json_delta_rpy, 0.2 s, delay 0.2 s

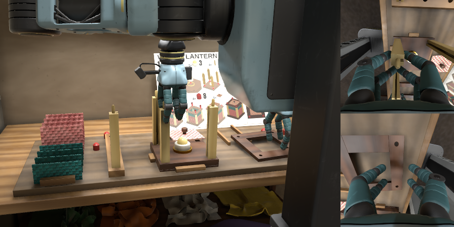R 350 -114 69, 2 0 -100, -98 -19 -2, 46, tips 19 -31 131, 19 31 131, -19 31 131, -19 -31 131. L 318 207 163, 0 0 -100, 100 9 0, 16, tips 18 16 131, 19 -16 130, -19 -6 128, -19 6 128. Base. Camera -502 333 414, 95 -14 -28, -15 -99 0

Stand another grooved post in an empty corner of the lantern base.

{"left": {"grip": 0.18, "thumb": {"thumb_x": 0.0, "thumb_y": 11.3, "thumb_z": 3.0}, "index": {"index_x": 0.0, "index_y": -16.3, "index_z": 5.0}, "middle": {"middle_x": 0.0, "middle_y": -7.9, "middle_z": 2.1}, "ring": {"ring_x": 0.0, "ring_y": 8.0, "ring_z": 2.1}}}
